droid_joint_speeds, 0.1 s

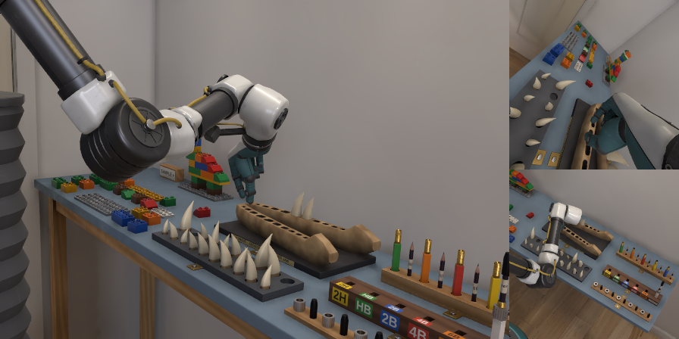R joints 13 31 92 57 -72 -55, 499 -345 909, 18 -7 -98, 62 78 5, 9, tips 15 30 124, 15 64 125, 7 43 72, -10 41 66, -21 39 59. Torso joints 448. Base. Camera -510 -860 1195, 88 43 -20, 45 -89 4

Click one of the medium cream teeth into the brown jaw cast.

[0.02, 0.07, -0.14, 0.60, -0.58, -1.22, 0.91, 0.000, 0.000, 0.000, 0.000, 0.000, 0.000, 0.000, 0.000, 0.000, 0.000, 0.000, 0.000, 0.000, 0.000, 0.000, 0.000, 0.000, 0.000, 0.00]
